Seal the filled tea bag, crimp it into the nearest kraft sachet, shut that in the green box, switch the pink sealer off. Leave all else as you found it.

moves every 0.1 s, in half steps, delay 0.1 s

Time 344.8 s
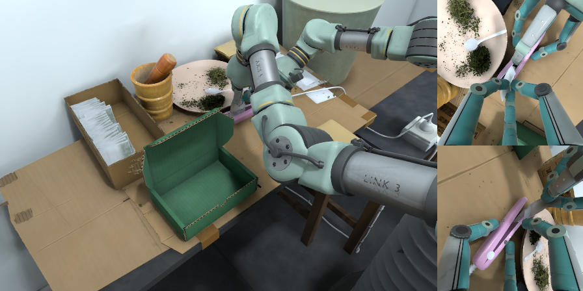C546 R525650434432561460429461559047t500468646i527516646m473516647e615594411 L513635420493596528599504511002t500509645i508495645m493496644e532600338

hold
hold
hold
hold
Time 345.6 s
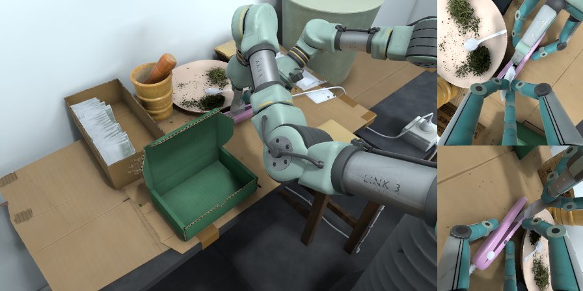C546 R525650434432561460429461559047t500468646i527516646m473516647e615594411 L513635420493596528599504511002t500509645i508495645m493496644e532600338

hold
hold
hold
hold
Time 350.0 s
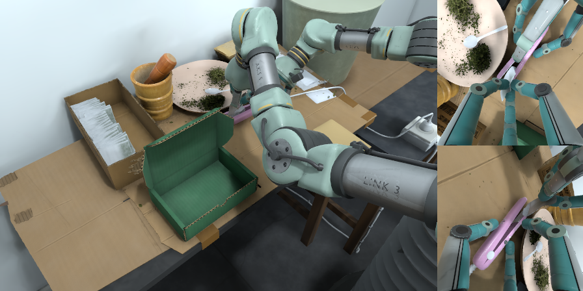C546 R525650434432561460429461559047t500468646i527516646m473516647e615594411 L511637419491596527599506511002t500509645i508495645m493496644e531601337

L508516500496500507500
L512514503496500507500
L513512504
L515510505499500504500
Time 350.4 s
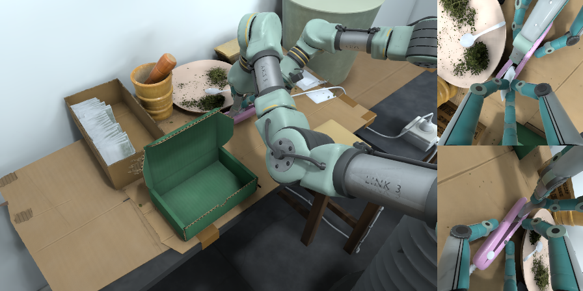C546 R525650434432561460429461559047t500468646i527516646m473516647e615594411 L512640419487596525599511511002t500509645i508495645m493496644e533601337

L513508504499500504500
L510504501
hold
L503498497
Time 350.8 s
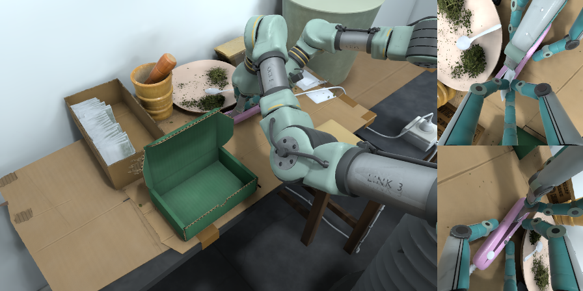C546 R525650434432561460429461559047t500468646i527516646m473516647e615594411 L514642420485596524599513511002t500509645i508495645m493496644e535602339

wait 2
R507494492t500504500i496497500m505497500
R507494490500498500500
R510494488t500504500i496498500
Rt500503499i496498498m505497498
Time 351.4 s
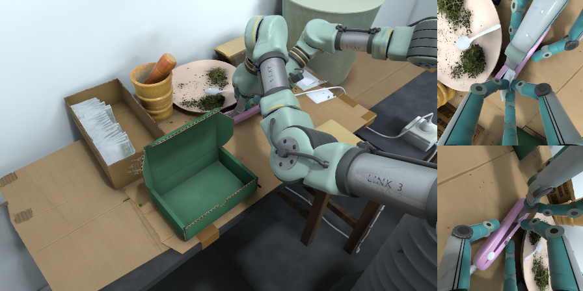C546 R525650433432561459429461559041t500471646i525514647m476514647e616594412 L514642420485596524599513511002t500509645i508495645m493496644e535602338

R509496490t500510496i487493494m513492494
R508496494500502500500t500513495i483490492m518490491 L501496496501500498500
Rt500519492i480488489m522487487 L499494496501500496500
R506496495500504500500i486492492m517487489 L497494495504500495500
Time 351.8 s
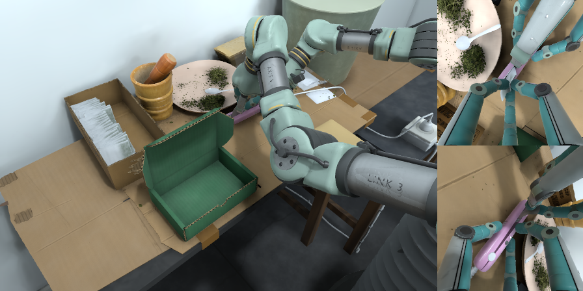C546 R526650433432561459429461558022t500477644i513508642m484511644e618596413 L514642420485596524599513510002t500509645i508495645m493496644e535602338

R506498495502504501500t500518493i490494495m516485490 L497494497504500493500
R506498495502506501500t500513495i496497499m511487494 L497496497504500493500i496502498
R505496497 L497494497504500493500
R505498497500504500500i496497498m511485492
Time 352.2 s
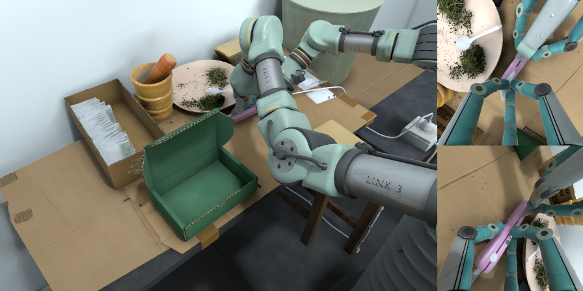C546 R526651433431561461431460560016t500479645i507505640m486512644e621597414 L513642420489596526599509511002t500509645i508495645m493496644e534602338

hold
R504496495500502500500
hold
L501496496
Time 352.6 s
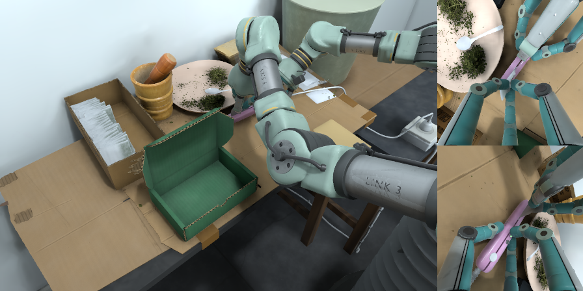C546 R526651433431561462432461561016t500479645i507504640m486511645e623598414 L513641420491596527599507511002t500509645i508495645m493496644e533602337

R503496497i495496497m510484491
hold
R503496497
hold
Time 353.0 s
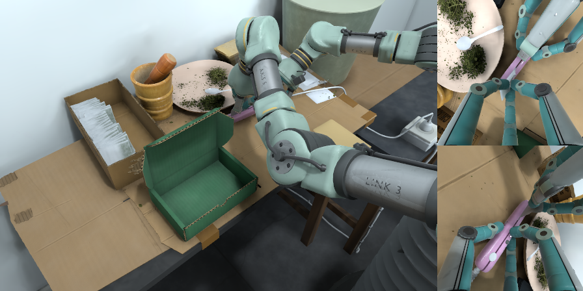C546 R526651433430561462432461562016t500479645i506504640m485511645e623598414 L513641420491596527599507511002t500509645i508495645m493496644e533602337

Rm510484492
hold
hold
Rm509483492
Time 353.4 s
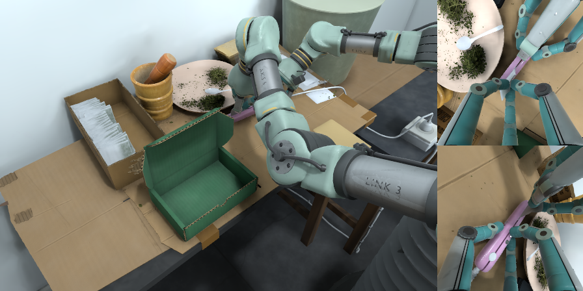C546 R526651433430561462432460562016t500479645i506504640m485510645e623598414 L513641420491596527599507511002t500509645i508495645m493496644e533602337

hold
R506498495
hold
hold
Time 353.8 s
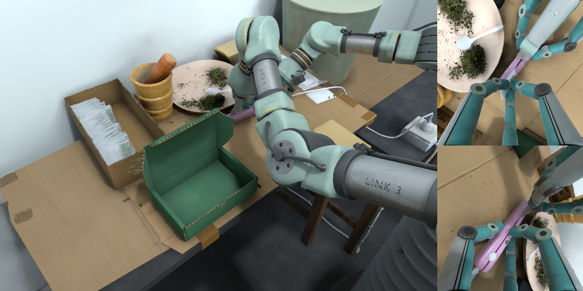C546 R526651433430561462432460562016t500479645i506504639m484510645e623598414 L513641420491596527599507511002t500509645i508495645m493496644e533602337

Rt500517492i494496495m512481489
Rt500519490i492494493m515479487
Rt500521489i490493492m517478485
R505498497
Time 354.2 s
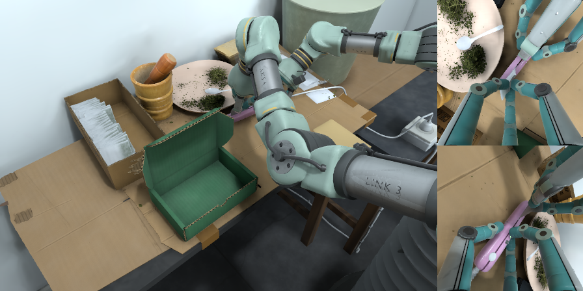C546 R526651433430561462432460562015t500479645i506503639m484510645e623599414 L513641420491596527599507511002t500509645i508495645m493496644e533602337

Ri491494494
Rt500521489
L501496496501500498500
hold
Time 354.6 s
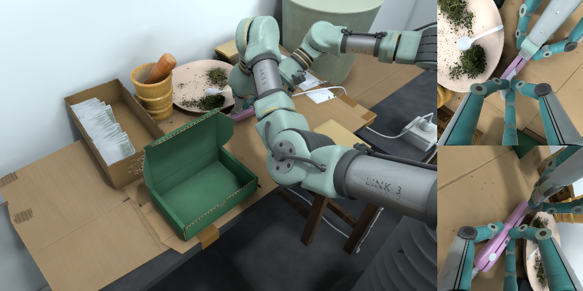C546 R526651433430561462432460562014t500479645i505503638m484510645e623598414 L513641420491596527599507511002t500509645i508495645m493496644e533602337

Ri493495495m517477484
R505500497
hold
hold
hold
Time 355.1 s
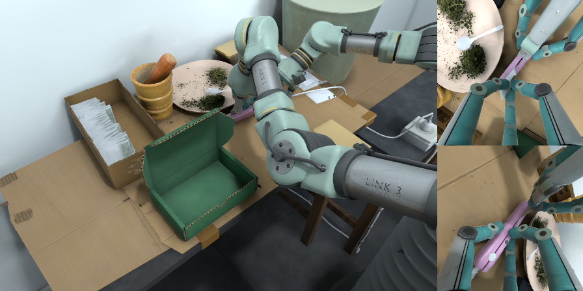C546 R526651433430561462432460562014t500479645i505503638m484510645e623598414 L513641420492596527599506511002t500509645i508495645m493496644e533602337

hold
hold
Rt500522488i494496496m517476484
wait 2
Rt500521489
